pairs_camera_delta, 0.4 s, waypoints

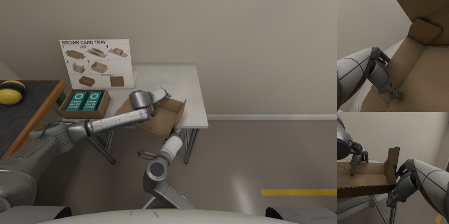R 11 119 687, -5 -8 100, 73 -68 -2, 27, tips 15 21 122, 17 81 123, 7 47 80, -11 43 71. L -32 -60 829, 7 29 95, -71 69 -16, 70, tips 9 7 133, 16 -110 135, 7 -47 80, -11 -43 71. Base. Head 0 52. Camera 649, 0 -62 -79

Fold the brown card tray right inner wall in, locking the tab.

R: position x=-1 y=-24 z=-4 rotation rx=+1.3 ry=+4.0 rz=+1.4 grip=-1 thumb thumb_x=+0 thumb_y=-1 thumb_z=+0 index index_x=+0 index_y=+0 index_z=-1 middle middle_x=+0 middle_y=+0 middle_z=+0 ring ring_x=+0 ring_y=+0 ring_z=+0 | L: position x=+4 y=+14 z=+7 rotation rx=+2.7 ry=+7.4 rz=+3.3 grip=-2 thumb thumb_x=+1 thumb_y=-2 thumb_z=+1 index index_x=+0 index_y=-1 index_z=+0 middle middle_x=+0 middle_y=+0 middle_z=+0 | base forward=+0 left=+0 turn_left=+0.0
